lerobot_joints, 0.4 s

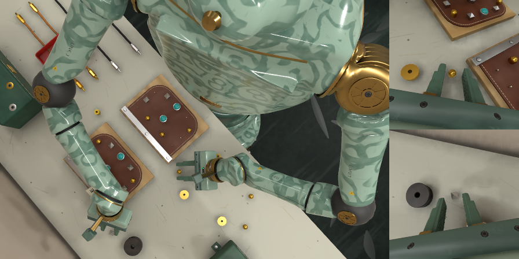R joints 58 21 -88 71 46 -59 -101, 582 -112 51, 55 7 -83, 13 -99 0, 30. L joints 48 34 -106 102 -2 -29 -110, 342 0 24, 36 -67 -65, -88 -47 -1, 30. Torso joints 443. Base. Camera 309 36 1125, -9 -5 -99, -44 90 -1
{"right_j1.pos": 58.5, "right_j2.pos": 20.8, "right_j3.pos": -87.7, "right_j4.pos": 70.8, "right_j5.pos": 45.7, "right_j6.pos": -59.4, "right_j7.pos": -100.9, "right_grip.pos": 28, "left_j1.pos": 48.3, "left_j2.pos": 33.5, "left_j3.pos": -105.9, "left_j4.pos": 101.8, "left_j5.pos": -2.0, "left_j6.pos": -28.8, "left_j7.pos": -110.4, "left_grip.pos": 28, "t1.pos": 442.7, "forward.pos": 0.0, "left.pos": 0.0, "turn_left.pos": 0.0}

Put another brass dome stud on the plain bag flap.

{"right_j1.pos": 58.5, "right_j2.pos": 20.8, "right_j3.pos": -87.7, "right_j4.pos": 70.7, "right_j5.pos": 45.8, "right_j6.pos": -59.3, "right_j7.pos": -101.0, "right_grip.pos": 28, "left_j1.pos": 47.4, "left_j2.pos": 32.3, "left_j3.pos": -105.4, "left_j4.pos": 99.0, "left_j5.pos": -3.4, "left_j6.pos": -27.2, "left_j7.pos": -110.4, "left_grip.pos": 28, "t1.pos": 442.7, "forward.pos": 0.1, "left.pos": 0.0, "turn_left.pos": 0.0}
